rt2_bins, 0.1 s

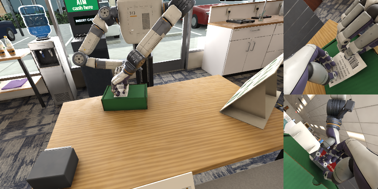R 397 -125 119, 82 -20 -54, 57 13 81, 29, tips 14 21 124, 21 65 125, 4 65 125, -12 65 122, -27 68 109. L 473 -129 96, -2 0 -100, 1 100 0, 13, tips 16 -33 125, 21 -61 126, 4 -60 125, -13 -62 122, -28 -63 110. Base. Camera 1212 26 528, -85 -4 -53, -1 100 -7

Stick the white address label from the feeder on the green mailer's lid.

0 127 128 128 128 128 128 194 129 130 128 128 128 128 128 128 128 128 128 128 128 128 128 128 128 128 128 128 128 216 128 128 128 128 128 128 128 126 128 128 128 128 128 128 128 128 128 128
